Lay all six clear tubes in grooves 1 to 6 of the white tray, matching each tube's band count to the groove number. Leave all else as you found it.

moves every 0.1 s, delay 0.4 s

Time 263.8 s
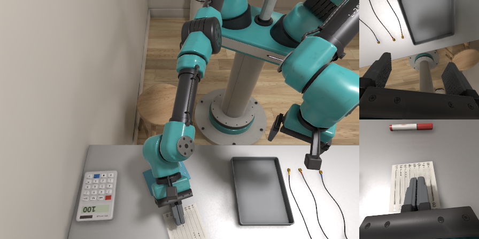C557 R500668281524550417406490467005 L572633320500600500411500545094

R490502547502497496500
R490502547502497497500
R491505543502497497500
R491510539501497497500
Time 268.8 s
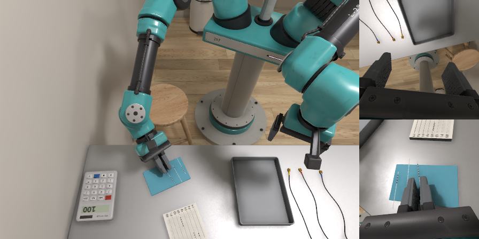C557 R491674318549557434420500440008 L572633320500600500411500545094

hold
hold
R500501500501500500497
hold
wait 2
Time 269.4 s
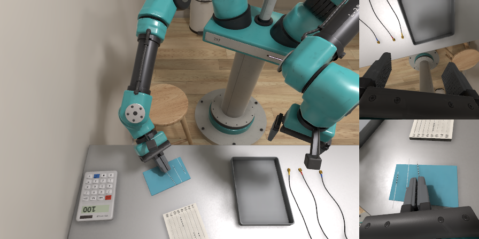C557 R491674318549557434420500440001 L572633320500600500411500545094

hold
R500499500
R500497500
R500493500
R500491500
R500494500
hold
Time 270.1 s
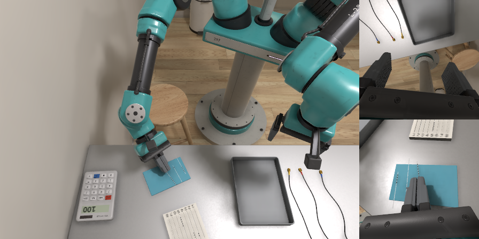C557 R491674318549558435420500440000 L572633320500600500411500545094

hold
R502497493499501500500
R504495485499503501500
R507496474499506501500
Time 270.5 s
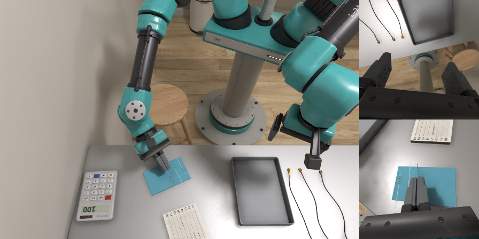C557 R491671318549558435420500440000 L572633320500600500411500545094

R508499466499509502500
R510500461499510502500
R507500470499508502500
R504500485
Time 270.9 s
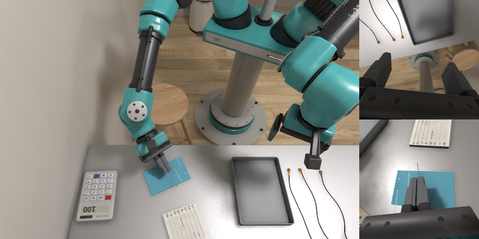C557 R492670315547557433419499442000 L572633320500600500411500545094

hold
hold
R499499502500497500510
R498499505500493499509 L500500500
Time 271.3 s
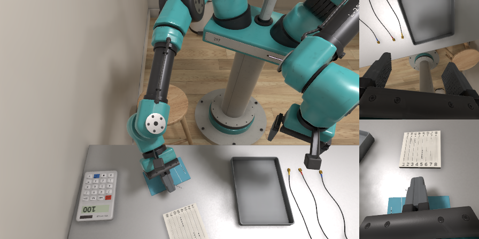C557 R495670301537558428412497452000 L572633320500600500411500545094

R496501508501489499500
R495503511501485499500
R494504513501482499500
R495504513501482499500
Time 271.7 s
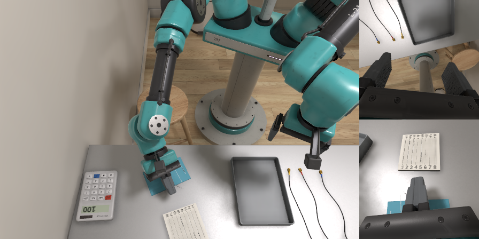C557 R495669300538558428413496452000 L572633320500600500411500545094

R495505512501483498500
R495505510501486498500
R497505507500491499500
R498503504500495500500
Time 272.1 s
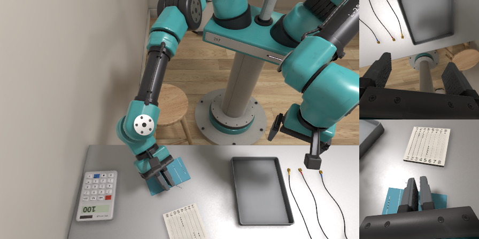C557 R493670304553558438424498434008 L572633320500600500411500545094

hold
hold
hold
hold
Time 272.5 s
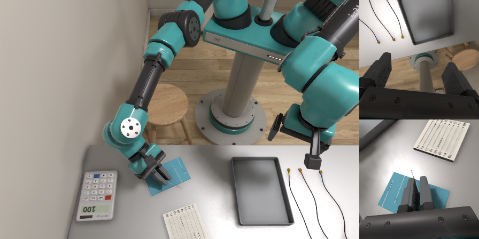C557 R491672309565557450439500421008 L572633320500600500411500545094

R500503500
R500506500
R500505499
hold
hold
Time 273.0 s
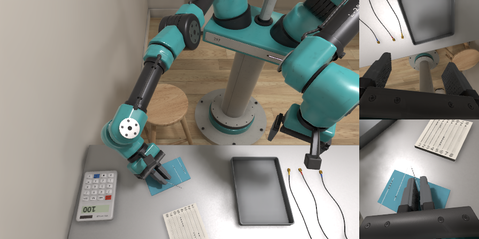C557 R491672309566558452441500419008 L572633320500600500411500545094

hold
R500501500500500500497
hold
hold
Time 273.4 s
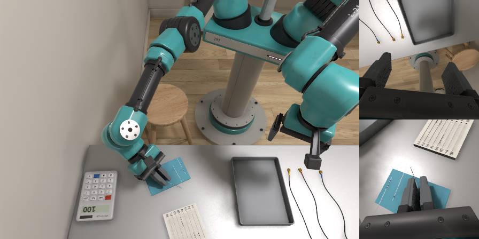C557 R491674309566558452441500420008 L572633320500600500411500545094

hold
R500500501
R500498501500501500500
R499497502500504500500
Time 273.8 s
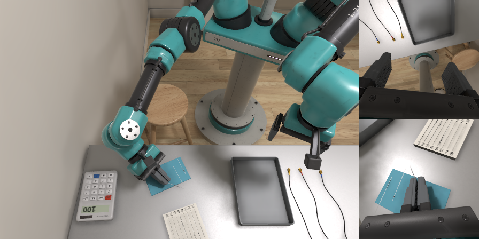C557 R491674309566558451441500420001 L572633320500600500411500545094

R497496505500509500500
R494497508500514500500
R493499510500517500500
R493500511500517500500
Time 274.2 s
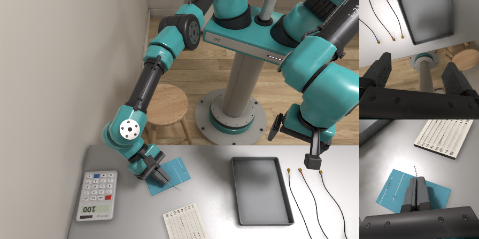C557 R491674309565557451440500420001 L572633320500600500411500545094

R493501510500516500500
R495502508500512500500
R497502505501508500500
R498501502501504501500
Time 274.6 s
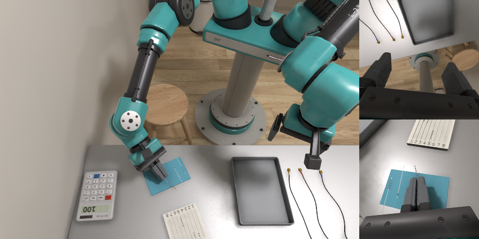C557 R489673313554557438424500435001 L572633320500600500411500545094

hold
R500501500500500500500
hold
hold
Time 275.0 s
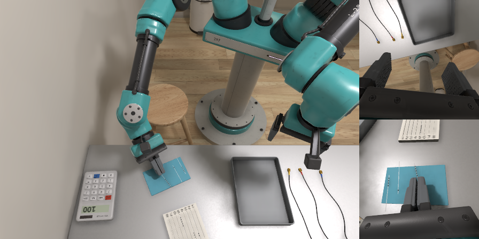C557 R487673316543557430415500448001 L572633320500600500411500545094

R503494494500501500500
R506489486500503500500
R510489476499505501500
R511493467499508501500
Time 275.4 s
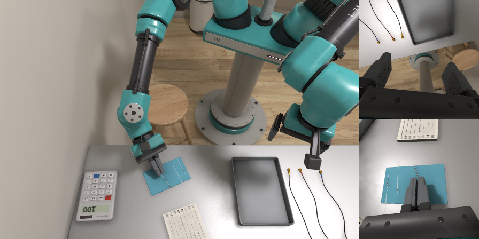C557 R486674316542558430414500448001 L572633320500600500411500545094

R514495463500509501500
R515497461500509501500
R514497462499509502500
R513498463499509502500
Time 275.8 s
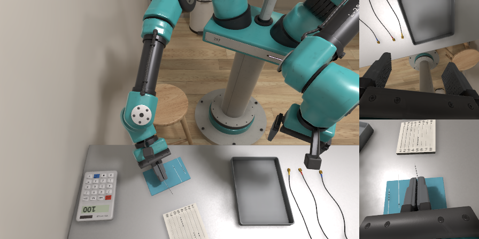C557 R489670308538557427412499453001 L572633320500600500411500545094

R513501465499508501500
R511506469499507501500
R507507479499505501500
R503507490499503501500
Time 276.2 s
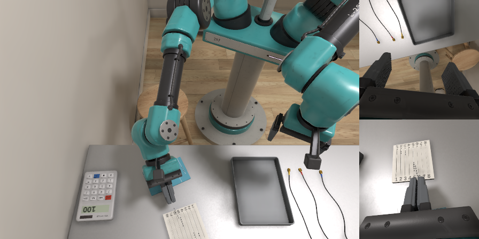C557 R495668292527558423406498465001 L572633320500600500411500545094

R500504497
hold
hold
hold
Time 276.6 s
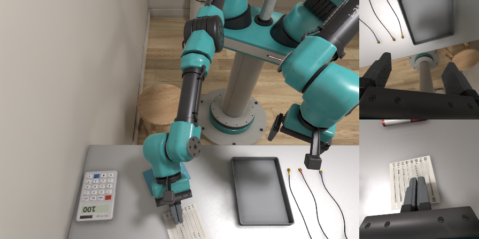C557 R500670281520558421404496473001 L572633320500600500411500545094

R500501500500501498500
R500503499501501496500
R499504499
R499504500
hold
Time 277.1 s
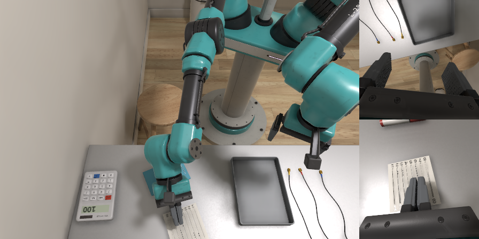C557 R500671280519557420404496474001 L572633320500600500411500545094

R500501500
hold
hold
R500500500500500500508
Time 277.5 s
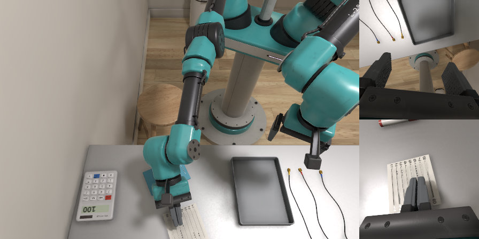C557 R500672280520557421403499475001 L572633320500600500411500545094

hold
hold
hold
R500495504
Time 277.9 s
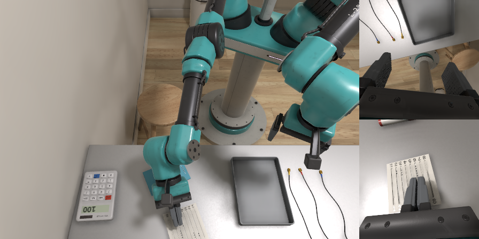C557 R500673280520557421403499475001 L572633320500600500411500545094

R500487512499498499500
R500484523498495499500
R499489535498493499500
R499493543498492499500
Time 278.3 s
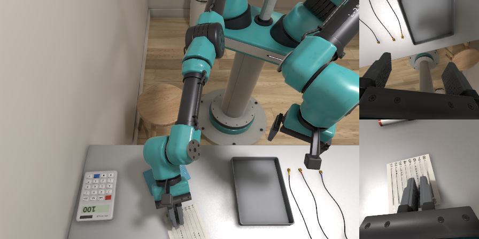C557 R500673280521557421403499475008 L572633320500600500411500545094

R499497548498491499500
R499500550497490498500
R500506546497491498500
R500511538498492498500
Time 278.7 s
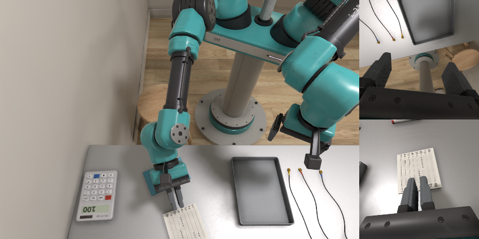C557 R499667292527555421405500468008 L572633320500600500411500545094

R500512523499494499500
R500511511
R501506504
hold
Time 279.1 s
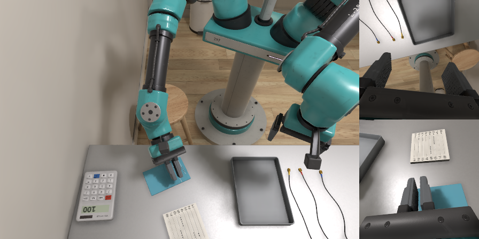C557 R499668312537551422410500457008 L572633320500600500411500545094

hold
R504501493
R507501488
R506502491
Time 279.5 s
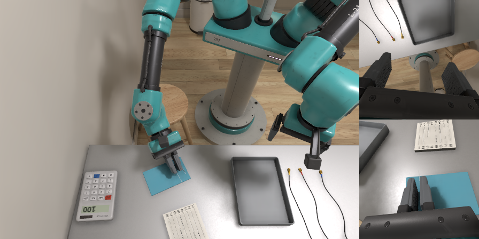C557 R499672316540550423412500453008 L572633320500600500411500545094

R502503497
R500504499
R499504500
R499503500
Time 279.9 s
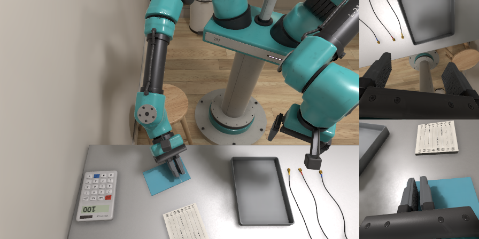C557 R501672313541550424412500453008 L572633320500600500411500545094

hold
hold
R501501500500500500497
hold
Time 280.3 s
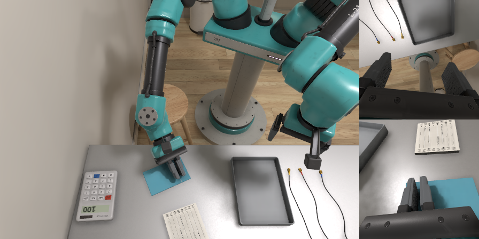C557 R501674313541550424412500453008 L572633320500600500411500545094

R500501500
hold
R500499499
R503492493500501500500
R507484483500502500500
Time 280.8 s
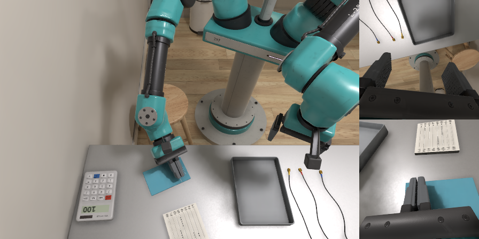C557 R501674313541550423412500453001 L572633320500600500411500545094

R513484469500504500500
R517489458500506500500
R519493452500507500500
R519496452500507500500
R518502455500506501500
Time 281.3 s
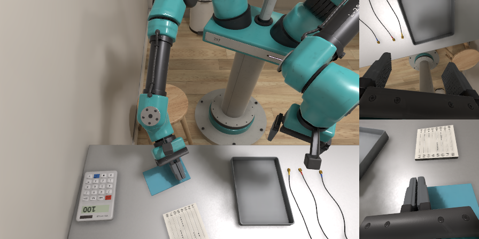C557 R503670309540550423411500454001 L572633320500600500411500545094

R515508461499505501500
R510511475499504500500
R506511487
R501505495
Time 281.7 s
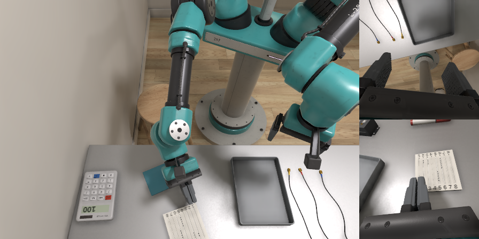C557 R510667290533550420407500462001 L572633320500600500411500545094

hold
R500500500
R500501500500501500500
hold
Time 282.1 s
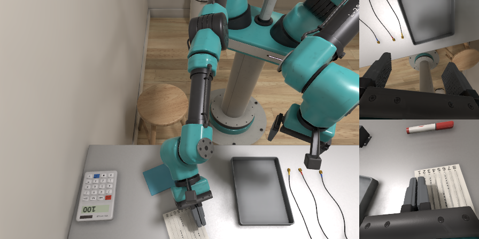C557 R515670279529550418406500467001 L572633320500600500411500545094

hold
R500503500
R501505500
hold
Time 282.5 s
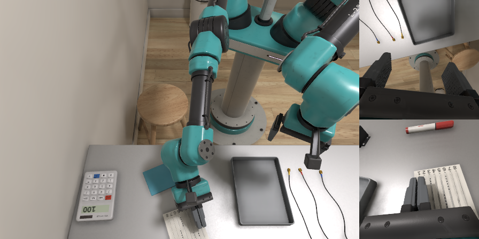C557 R515671278528550418405500468001 L572633320500600500411500545094

R500501500
hold
hold
R500500500500500500508
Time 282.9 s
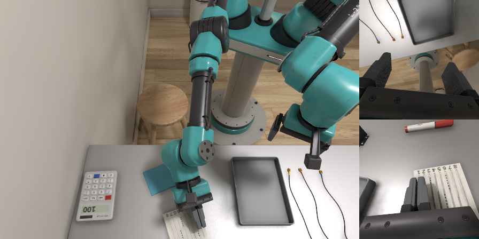C557 R515672278528550418405500468001 L572633320500600500411500545094

hold
hold
hold
R500498501
R498491508500499500500
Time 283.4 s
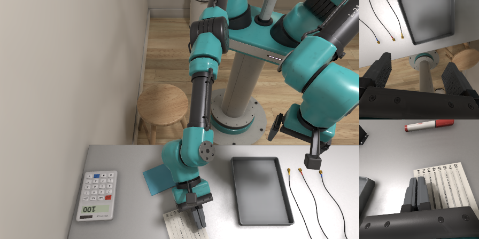C557 R515673278528550418405500468003 L572633320500600500411500545094

R494484518500498500500
R489485533500497500500
R486492546500496500500
R483496553500495500500
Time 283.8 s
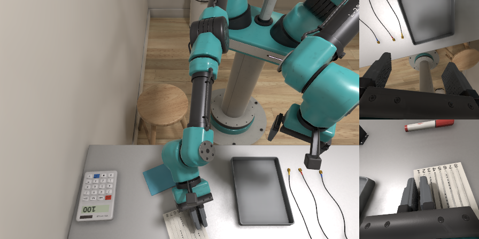C557 R515672278528550418405500468009 L572633320500600500411500545094

R484498553501495500500
R484499553501495499500
R485501552501495499500
R485506548501495500500
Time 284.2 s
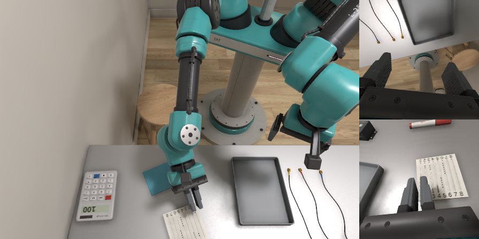C557 R511667291531550419407499465009 L572633320500600500411500545094

R487511542500495500500
R492513528
R496511513
R499508505
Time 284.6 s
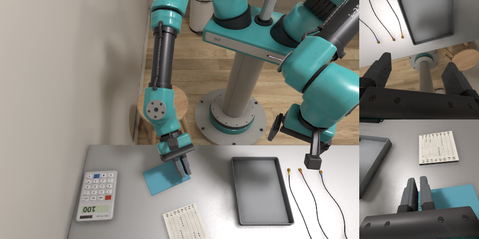C557 R504666314536550421409500459009 L572633320500600500411500545094

hold
hold
hold
R500504499
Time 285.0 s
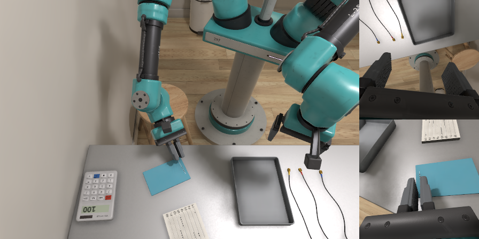C557 R501671327539550423411500455009 L572633320500600500411500545094

R499507499500499500500
hold
R500501500
hold
hold
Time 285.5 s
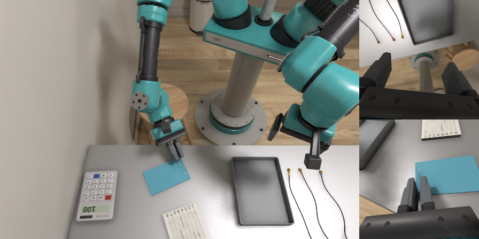C557 R501672327539550423411500455009 L572633320500600500411500545094

R500501500500500500497
hold
hold
R500501500501500500497
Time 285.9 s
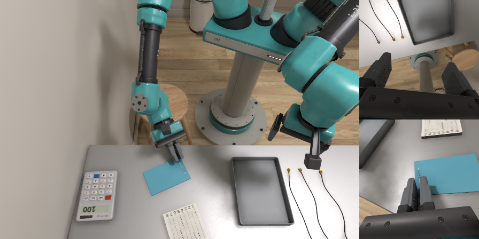C557 R500674327540550423411500454009 L572633320500600500411500545094

hold
R500501500500500500500
R500499499
R501491492500501500500
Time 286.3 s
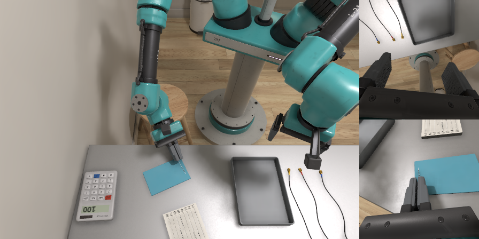C557 R500674327540550423411500454001 L572633320500600500411500545094

R502484483500502500500
R504485469500503500500
R505489456500504500500
R506494451500505500500
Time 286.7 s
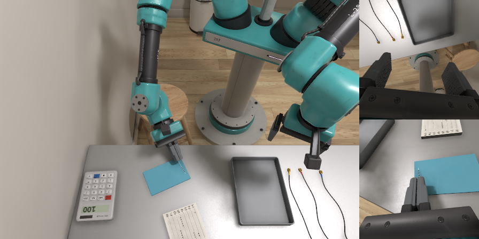C557 R500673326540550423411500454000 L572633320500600500411500545094

R504497462
R503499481
hold
hold
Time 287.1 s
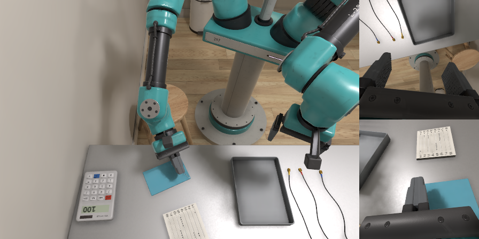C557 R502667311536550421409500458000 L572633320500600500411500545094

R499500503500497500510
R498500507501494500509 L500500500
R496502512502491501500
R496504515502487502500
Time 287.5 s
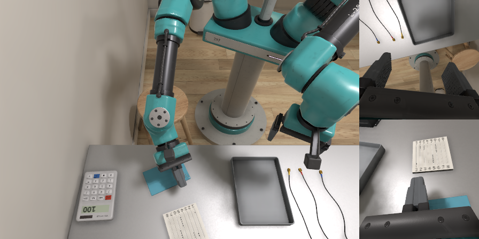C557 R503667304535550421408500460000 L572633320500600500411500545094

R495506518502485502500
R496506518502485502500
R496505518502485502500
R495506518502485502500
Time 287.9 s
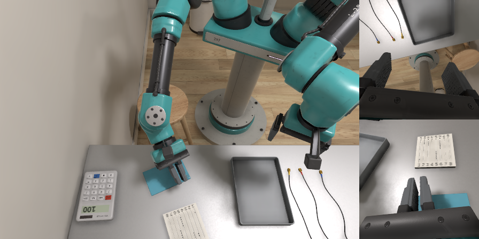C557 R502667308542552426413500450008 L572633320500600500411500545094

R495506517502486501500
R496506515502487501500
R498504509502492501500
R499503504501496500500
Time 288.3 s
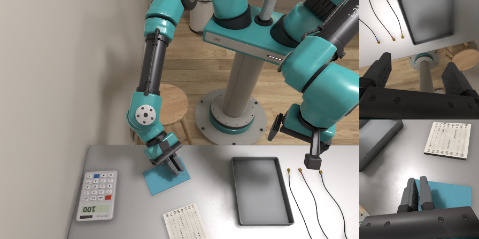C557 R500670316556555438427499432008 L572633320500600500411500545094

hold
hold
hold
R500504500
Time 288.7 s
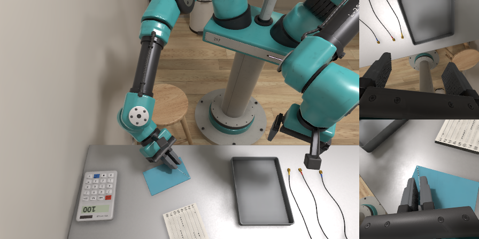C557 R499672321564558449438500422008 L572633320500600500411500545094

R500507500
R500506500
hold
hold
R500501500500500501497
